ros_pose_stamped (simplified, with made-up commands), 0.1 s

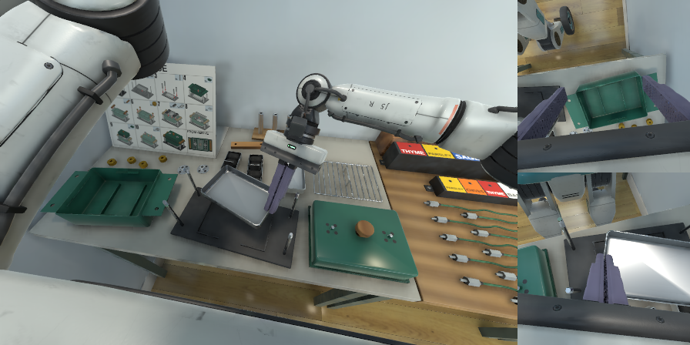R 362 16 911, -53 23 -81, 40 92 -1, 2. L 231 455 1061, 0 0 -100, 0 100 0, 128. Base. Head 9 51. Camera 145 12 1301, 62 10 -77, 16 -99 0
right_pose: {position: {x: 0.3621, y: 0.0163, z: 0.9105}, orientation: {x: -0.197, y: -0.932, z: -0.058, w: 0.299}}
right_gripper: {position: 0.0022}
left_pose: {position: {x: 0.2310, y: 0.4545, z: 1.0613}, orientation: {x: 0.001, y: 1.000, z: 0.001, w: 0.000}}
left_gripper: {position: 0.1280}
base: {forward: 0.0000, left: 0.0000, turn_left: 0.000}
head: {pan: 0.159, tilt: 0.886}

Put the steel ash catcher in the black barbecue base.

right_pose: {position: {x: 0.3505, y: 0.0172, z: 0.8896}, orientation: {x: -0.059, y: -0.951, z: -0.020, w: 0.301}}
right_gripper: {position: 0.0000}
left_pose: {position: {x: 0.2309, y: 0.4545, z: 1.0611}, orientation: {x: 0.001, y: 1.000, z: 0.001, w: 0.000}}
base: {forward: -0.0002, left: 0.0000, turn_left: 0.000}
